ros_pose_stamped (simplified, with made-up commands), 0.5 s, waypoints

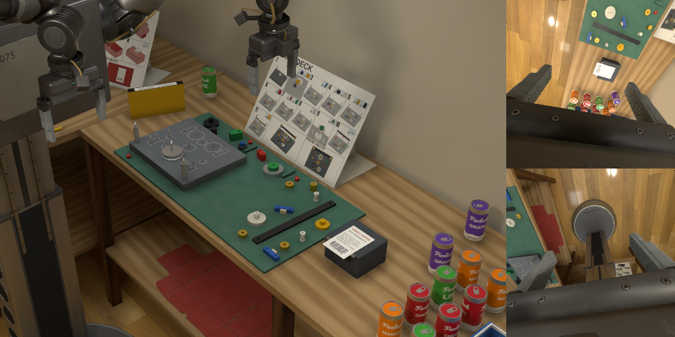R 316 -30 534, 0 0 -100, 0 -100 0, 110. L 452 402 524, 0 0 -100, 0 100 0, 110. Base. Camera 1506 -687 1335, -59 57 -57, 70 72 0
right_pose: {position: {x: 0.3157, y: -0.0296, z: 0.5342}, orientation: {x: 1.000, y: 0.000, z: 0.000, w: 0.000}}
right_gripper: {position: 0.1100}
left_pose: {position: {x: 0.4516, y: 0.4018, z: 0.5242}, orientation: {x: 0.001, y: 1.000, z: 0.000, w: 0.000}}
left_gripper: {position: 0.1100}
base: {forward: 0.0000, left: 0.0000, turn_left: 0.000}

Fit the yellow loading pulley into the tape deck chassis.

right_pose: {position: {x: 0.3156, y: -0.0297, z: 0.5343}, orientation: {x: 1.000, y: 0.000, z: 0.000, w: 0.000}}
left_pose: {position: {x: 0.4222, y: 0.5648, z: 0.5064}, orientation: {x: -0.140, y: 0.987, z: -0.021, w: 0.082}}
